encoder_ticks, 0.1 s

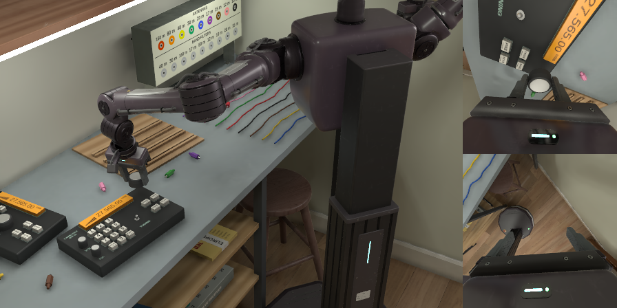R joints 16 135 -7 126 -72 42 123, 326 -393 329, 0 0 -100, 0 -100 0, 110. L joints 82 135 -100 101 -67 18 21, 142 596 106, 23 -17 -96, 59 81 0, 49. Torso joints 806. Base. Camera -1244 736 1038, 81 -25 -53, -31 -95 -3
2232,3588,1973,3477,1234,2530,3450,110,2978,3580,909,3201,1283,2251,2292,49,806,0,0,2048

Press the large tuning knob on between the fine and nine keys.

2232,3590,1975,3475,1233,2532,3448,110,2953,3633,887,3163,1286,2285,2183,39,805,0,0,2048
